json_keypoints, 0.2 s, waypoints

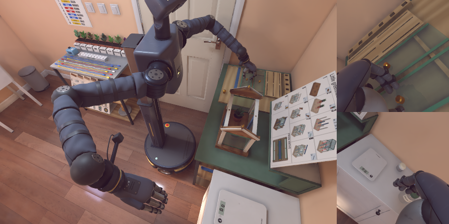R 161 -620 358, 0 0 -100, 100 0 0, 96, tips 15 -12 123, 21 106 124, 4 106 125, -13 107 122, -28 104 102. L 574 399 45, 0 0 -100, -99 11 0, 28, tips 15 -25 124, 23 -68 125, 6 -68 125, -10 -40 66, -22 -39 60. Base. Camera 299 -697 913, -22 57 -79, 96 27 -8
{"right": {"points": [161.0, -620.2, 478.2, 102.8, -620.4, 358.3, 218.8, -620.1, 358.1], "thumb": [15.0, -12.1, 123.0], "index": [21.1, 105.7, 124.2], "middle": [4.0, 106.4, 125.3], "ring": [-12.5, 106.7, 121.6], "little": [-28.2, 104.4, 102.2]}, "left": {"points": [574.9, 399.2, 165.1, 550.5, 402.1, 45.3, 598.3, 396.6, 45.0], "thumb": [14.9, -25.1, 124.0], "index": [23.3, -68.2, 125.0], "middle": [6.2, -68.3, 125.5], "ring": [-10.1, -40.3, 66.3], "little": [-21.7, -39.1, 59.9]}, "base": [0.0, 0.0, 0.000]}

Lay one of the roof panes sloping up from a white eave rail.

{"right": {"points": [160.8, -620.4, 478.1, 102.6, -620.5, 358.3, 218.6, -620.3, 358.0], "thumb": [14.9, -12.0, 123.1], "index": [21.1, 105.6, 124.3], "ring": [-12.6, 106.7, 121.6]}, "left": {"points": [573.9, 399.7, 153.2, 549.9, 402.3, 33.2, 598.0, 397.0, 33.3], "thumb": [15.0, -25.0, 124.0], "index": [23.3, -67.4, 124.9], "middle": [6.2, -68.8, 125.2], "ring": [-10.1, -40.3, 66.4], "little": [-21.3, -39.3, 59.2]}}
